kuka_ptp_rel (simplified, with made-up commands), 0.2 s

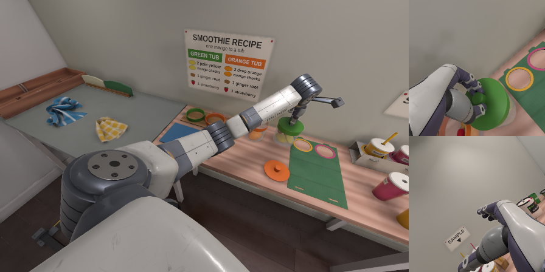R joints -10 26 44 131 -103 40 -134, 460 -388 355, 71 70 -2, 66 -66 36, 96, tips 15 -12 123, 21 106 124, 4 106 125, -13 107 122, -28 104 102. L joints 60 14 -32 66 16 -84 35, 748 197 159, 1 -1 -100, -97 -25 0, 17, tips 15 -30 124, 23 -61 126, 7 -62 125, -10 -43 56, -22 -41 51. Torso joints 665. Base. Head 48 45. Camera 105 61 599, 47 53 -71, 74 -67 0

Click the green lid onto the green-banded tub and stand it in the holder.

L: PTP_REL {A1 0.01, A2 -0.04, A3 -0.01, A4 -0.17, A5 -0.02, A6 0.14, A7 -0.03}
L: GRIP(1.7)
